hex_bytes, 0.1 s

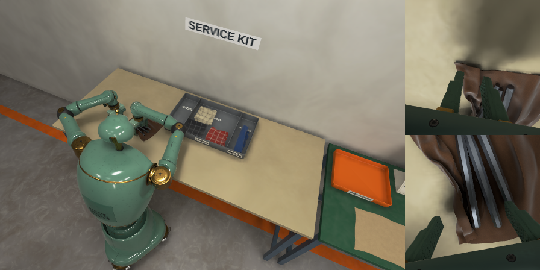R -343 1242 1013, -6 100 5, 63 0 77, 89. L -482 1248 1076, 20 96 -17, 64 0 77, 26. Base. Camera 1287, 5 78 62, 100 -7 0

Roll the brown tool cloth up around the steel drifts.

84184182F80C8128031AD80A7E97F17FF7CB808C47800800800
